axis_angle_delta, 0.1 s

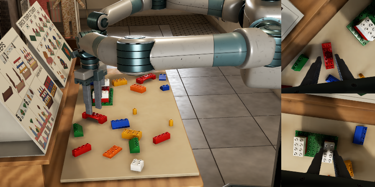R 698 -85 69, 0 1 -100, 19 -98 -1, 30. L 671 160 60, 0 0 -100, -42 -91 0, 43. Base. Camera 289 1445 711, 14 -90 -41, -99 -15 -2

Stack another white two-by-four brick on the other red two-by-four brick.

right position: 0.0 0.1 -0.7; gripper: 1.6
left position: 0.0 0.0 0.0
base: 0.0 0.0 0.0
